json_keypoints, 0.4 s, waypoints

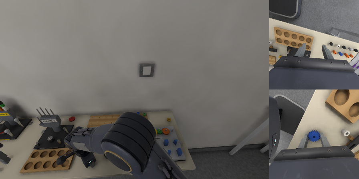R 312 200 15, 0 0 -100, 82 58 0, 42. L 286 534 151, 0 0 -100, -15 99 0, 57. Base. Camera 58 -5 658, 79 -8 -60, -9 -100 0
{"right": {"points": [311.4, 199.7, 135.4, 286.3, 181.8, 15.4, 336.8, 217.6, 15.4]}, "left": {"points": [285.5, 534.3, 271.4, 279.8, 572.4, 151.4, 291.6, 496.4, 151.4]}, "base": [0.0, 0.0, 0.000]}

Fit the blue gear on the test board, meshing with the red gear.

{"right": {"points": [314.0, 195.4, 195.2, 292.6, 180.1, 75.2, 335.4, 210.4, 75.2]}, "left": {"points": [285.6, 534.4, 271.3, 279.9, 572.5, 151.4, 291.7, 496.4, 151.3]}, "base": [-0.2, 0.1, 0.000]}
